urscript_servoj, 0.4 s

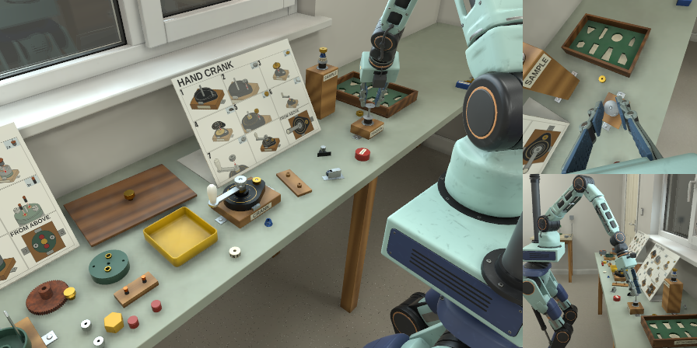R joints 34 46 0 101 121 -8 69, 542 -381 851, 34 -36 -87, -72 -70 1, 29. Torso joints 365. Camera -155 601 1418, 64 -50 -58, -64 -77 -3
servoj([0.5929, 0.7955, 0.0035, 1.7656, 2.1057, -0.1341, 1.2082])
rq_move(201)
set_torso([0.365])

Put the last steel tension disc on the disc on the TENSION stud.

servoj([0.5278, 0.8398, -0.0815, 1.7586, 2.0938, -0.0735, 1.2618])
rq_move(215)
